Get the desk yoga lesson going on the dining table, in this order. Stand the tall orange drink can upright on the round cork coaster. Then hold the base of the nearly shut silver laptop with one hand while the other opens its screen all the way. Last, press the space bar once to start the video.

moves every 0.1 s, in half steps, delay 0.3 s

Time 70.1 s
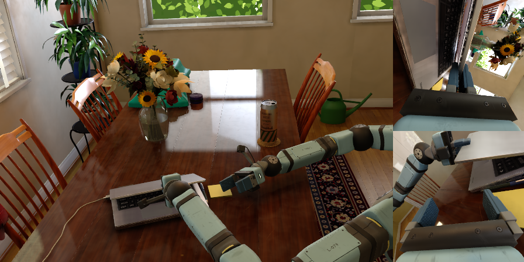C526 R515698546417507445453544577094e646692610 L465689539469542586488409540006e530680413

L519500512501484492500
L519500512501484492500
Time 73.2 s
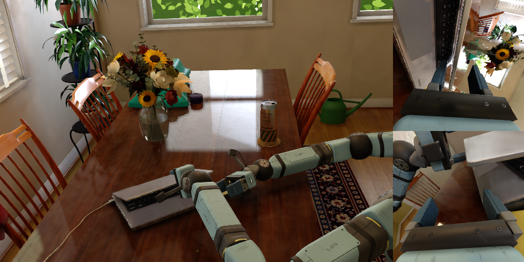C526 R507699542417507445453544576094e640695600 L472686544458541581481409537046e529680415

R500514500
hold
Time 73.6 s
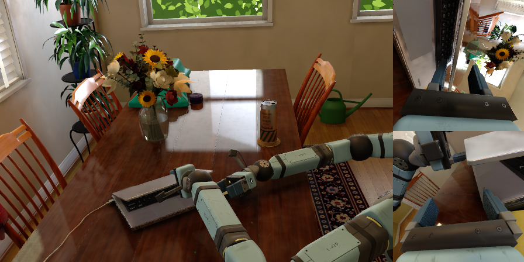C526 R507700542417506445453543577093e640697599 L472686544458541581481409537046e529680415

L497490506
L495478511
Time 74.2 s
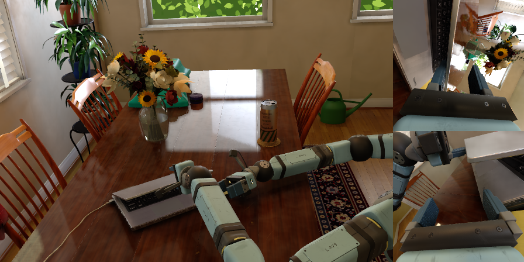C526 R507700542416506445453543577093e641697599 L471681546458542581481409537046e528683418

L469438557500496500500
L464446560500494500500
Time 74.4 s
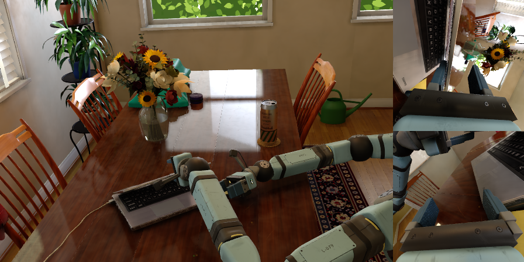C526 R507700542416506445453543577093e641697599 L469674550456542580480409537046e525687426

L460452562500494500500
L454460565500494500500
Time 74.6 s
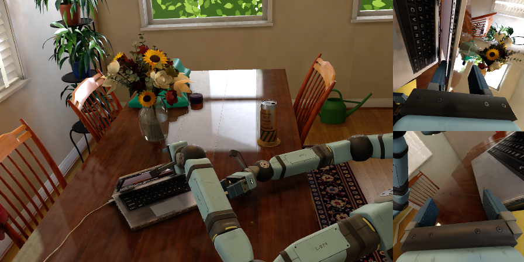C526 R507700542416506445453543577093e641697599 L466667556455543579479410537046e521689436

L451468567502494500500
L449476568502494500500
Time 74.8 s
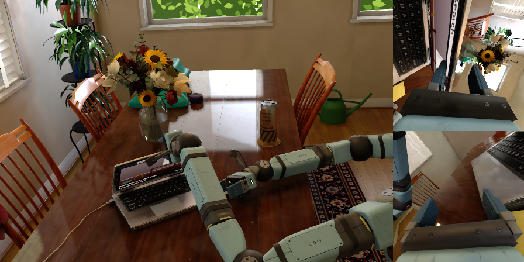C526 R507700542416506445453543577093e641697599 L462662563454543578478410537046e518690447

L449484570500494500500e495482592
L449496572500494500500e499480587
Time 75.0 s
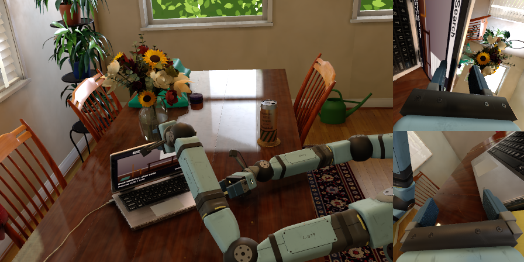C526 R507700542416506445453543577093e641697599 L456657570453543577478410537046e517689458

L449504572500494500500e503480591
L449512572500494500500e507478588
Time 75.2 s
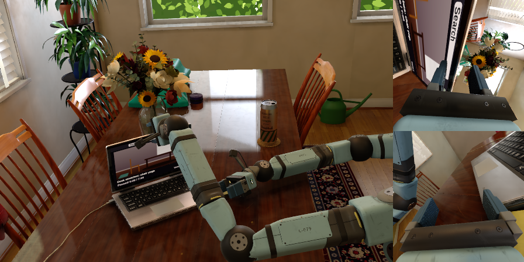C526 R507700542416506445453543577093e641697599 L451655578451543576477410536046e516687469

L449520570500494500500
L451530567500494500500
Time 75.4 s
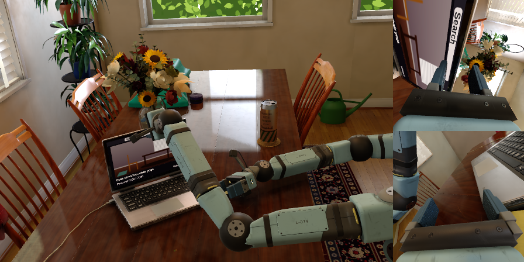C526 R507700542416506445453543577093e641697599 L445655586450544575476410536046e516685479

L454536561500494500500
L464536550
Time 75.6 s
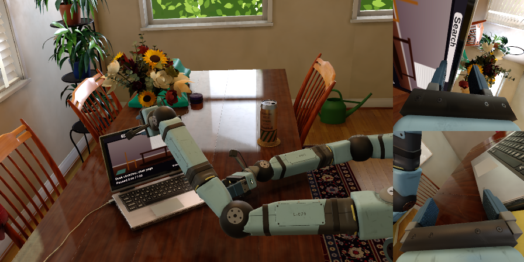C526 R507700542416506445453543577093e641697599 L440657594449544574475410536046e517682489

L473532537500496502500
R498514500 L481526526
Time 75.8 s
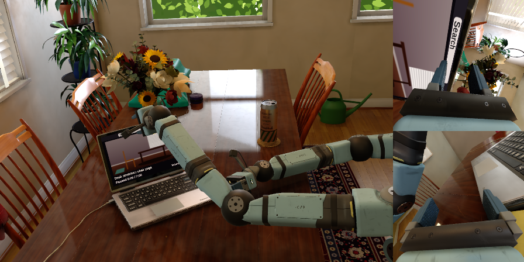C526 R507700542416506445453543577093e641697599 L435660601448544573474410536046e520680498

L488520519500498500500
R498512500 L491514511
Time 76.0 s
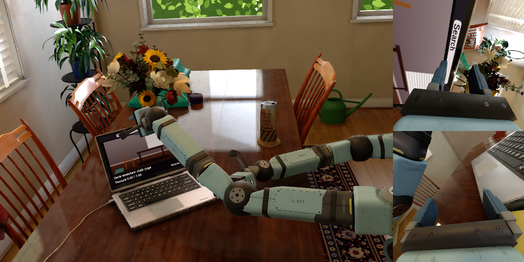C526 R507700542416506445453543577093e641697599 L432663605446544572474410535046e521678504

L493510507
hold
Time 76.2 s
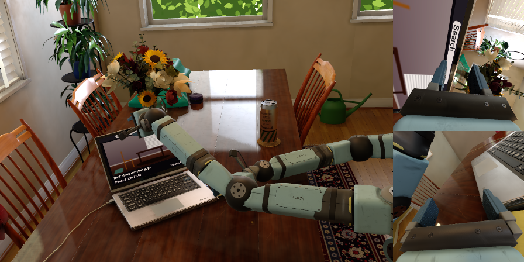C526 R507700542416506445453542577093e641697599 L431665607446544572474410535046e522677507

hold
hold
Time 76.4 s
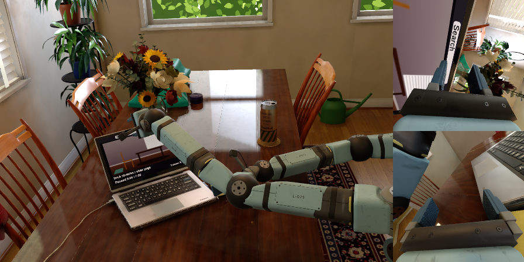C526 R507700542416506445453543577093e641697599 L431665608446544572474410535046e523677508

R498502502e500488502 L496494501e498488498
R498486502e500472502 L496478501e500474498
R500468500e500460502 L498462502e500462502
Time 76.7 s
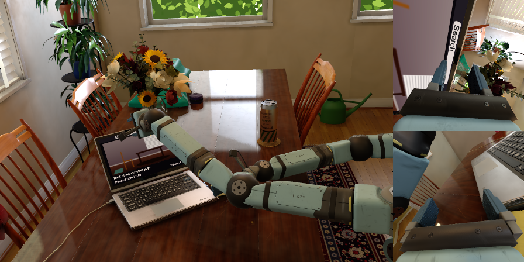C526 R507700542416506445453543577093e641697599 L431665608446544572474410536046e523677508

R502458498e500456500 L502456500e500460500
R500466500e500464498 L500466498e499466496
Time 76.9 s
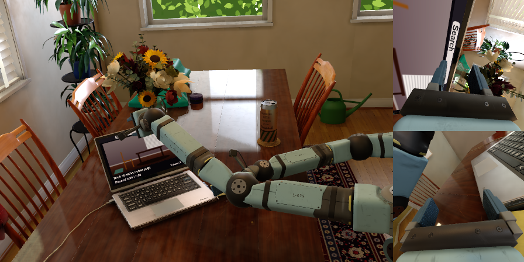C526 R507699542416507445453544577094e640694599 L430663608446544572473410536046e523674508

R498484500e500480498 L498486500e499480496
Re500494498
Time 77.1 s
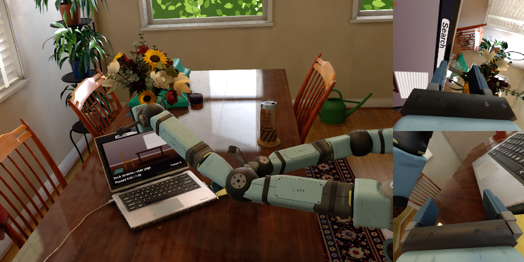C526 R507693542417507445453544577094e640689600 L430658608446544572474410535046e523669508

R500500500
hold
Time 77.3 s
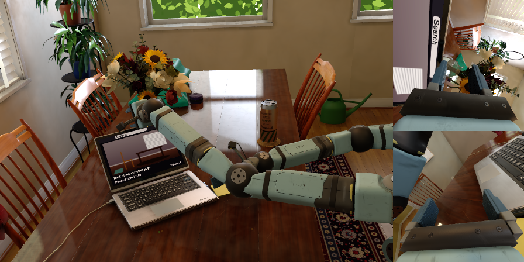C526 R507691542417507445453544577094e640687599 L430656608446544572474410535046e523667508

hold
R502494502 L505500489498500498500
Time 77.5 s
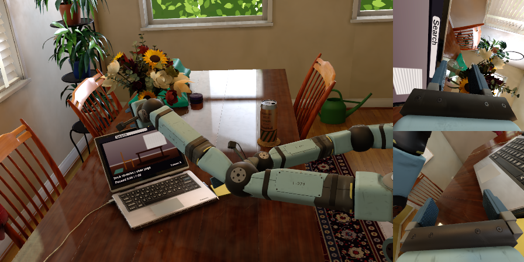C526 R507691542417507445453544577094e640686599 L430656608446544572474410535046e523666508

R504488502 L513504473495500495460
R509478505 L524514457487502492460
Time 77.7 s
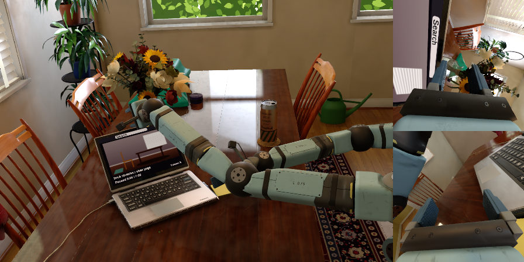C526 R507691542417507445453544577094e640686599 L430656608446544572474410535046e523666508

R517468510 L533530442481506490460
R528462518 L538548434476508485460
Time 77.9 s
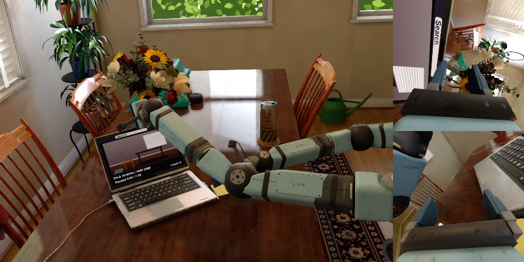C526 R507690542417507445454545576094e641685600 L432656605446546571472411537046e521668504

R535460523 L541564431472508482480
R537464527 L543572431472508480500
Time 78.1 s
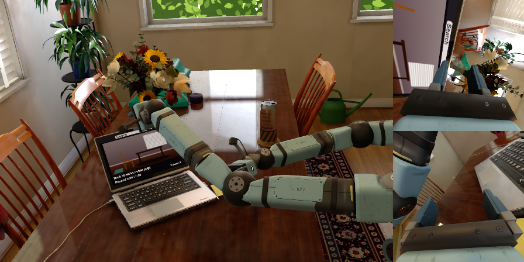C526 R509687544417507445454545577094e642682604 L435659599450553568470415544021e519671496

R535468523500500500500 L543576429470508480500
R526476515 L543578429470508480500
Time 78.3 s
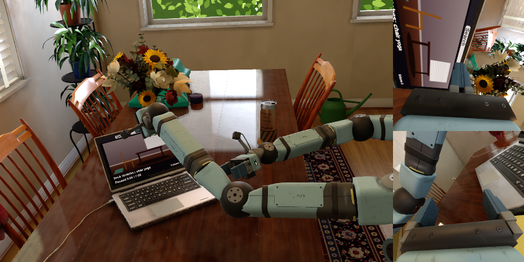C526 R513682546416507446454544577094e644677610 L440666591455563563466423553000e518675489

R517484510 L543578431470508480500
R507494505 L543576429470508480500e496512447
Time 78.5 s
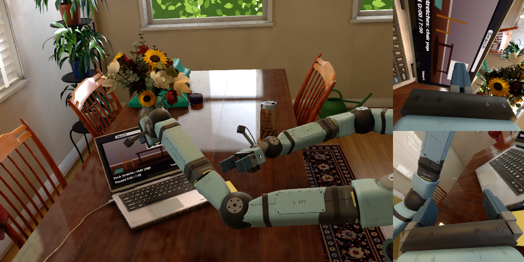C526 R517678549416507446454544577094e647673615 L445674583462573557462431562000e517678482

L543574429470508480500e499508445
R500500500 L538572434474506481500
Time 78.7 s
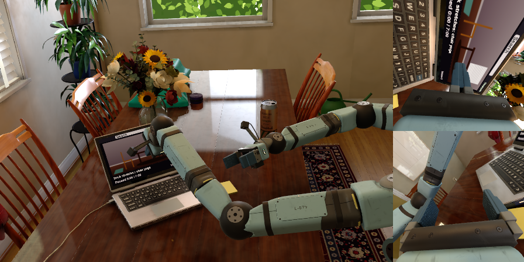C526 R519676550416507446454544577094e649671618 L450683575468581549459442570000e517681475

L533568444478506485500
L523558459485504490500
